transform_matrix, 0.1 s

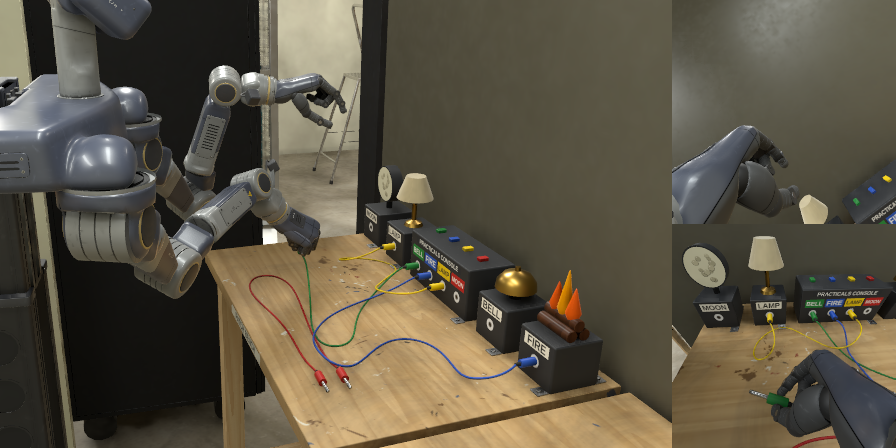R 439 367 71, 4 54 -84, 96 -25 -12, 3, tips 15 34 124, 16 59 125, 6 44 66, -10 40 58, -21 40 53. L 501 320 387, 72 0 -70, -70 1 -72, 14, tips 15 -26 125, 15 -68 126, 6 -43 74, -10 -40 66, -21 -39 60. Base. Camera 185 -1174 676, 20 92 -33, 98 -21 2
right matrix: 0.280 0.959 0.037 0.439 0.801 -0.254 0.542 0.367 0.529 -0.122 -0.840 0.071; gripper: 0.003; thumb: 0.015 0.034 0.124; index: 0.016 0.059 0.125; middle: 0.006 0.044 0.066; ring: -0.010 0.040 0.058; little: -0.021 0.040 0.053
left matrix: -0.005 -0.696 0.718 0.501 -1.000 0.006 -0.001 0.320 -0.004 -0.718 -0.696 0.387; gripper: 0.014; thumb: 0.015 -0.026 0.125; index: 0.015 -0.068 0.126; middle: 0.006 -0.043 0.074; ring: -0.010 -0.040 0.066; little: -0.021 -0.039 0.060
base: 0.000 0.000 0.000

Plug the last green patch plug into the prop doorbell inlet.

right matrix: 0.416 0.906 0.082 0.457 0.725 -0.385 0.571 0.336 0.548 -0.178 -0.817 0.072; gripper: 0.000; thumb: 0.016 0.041 0.122; index: 0.017 0.053 0.123; middle: 0.006 0.044 0.064; ring: -0.010 0.041 0.058; little: -0.021 0.041 0.052
left index: 0.015 -0.068 0.125; middle: 0.006 -0.043 0.075; little: -0.021 -0.039 0.059
